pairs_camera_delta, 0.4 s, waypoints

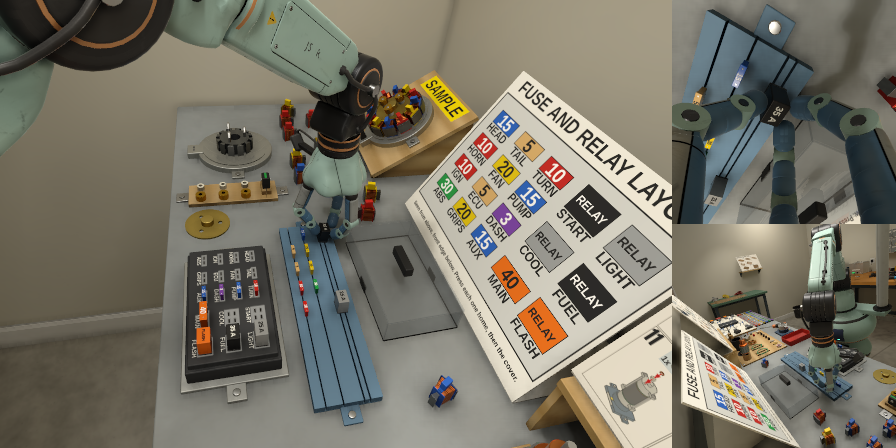R -11 3 720, -9 74 66, 97 -8 22, 18, tips 0 -23 147, 12 7 147, -12 7 147. Base. Camera 520, 9 -74 -66

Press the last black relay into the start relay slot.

position x=+1 y=-4 z=-3 grip=+23 thumb thumb_x=+0 thumb_y=+41 thumb_z=-28 index index_x=-41 index_y=-24 index_z=-46 middle middle_x=+43 middle_y=-25 middle_z=-47 | base forward=+0 left=+0 turn_left=+0.0
